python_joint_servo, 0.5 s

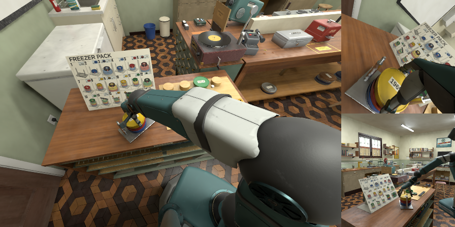R joints -75 13 110 20 0, 186 531 915, 0 0 -100, 26 97 0, 96, tips 15 -14 122, 21 105 124, 3 104 126. Torso joints 481. Base. Head 30 56. Camera 2 208 1421, 49 28 -83, 49 -87 0
arm.servo_j([-1.310, 0.234, 1.916, 0.345, 0.003])
arm.gripper.move(0.096)
arm.move_thumb(0.015, -0.014, 0.122)
arm.move_index(0.021, 0.105, 0.124)
arm.move_middle(0.003, 0.104, 0.126)
torso.move(0.481)
base.move(0.000, 0.000, 0.000)
head.move(0.518, 0.976)

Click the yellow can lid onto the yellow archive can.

arm.servo_j([-1.309, 0.237, 1.918, 0.341, 0.001])
arm.move_thumb(0.015, -0.023, 0.118)
arm.move_index(0.021, 0.113, 0.120)
arm.move_middle(0.003, 0.113, 0.121)
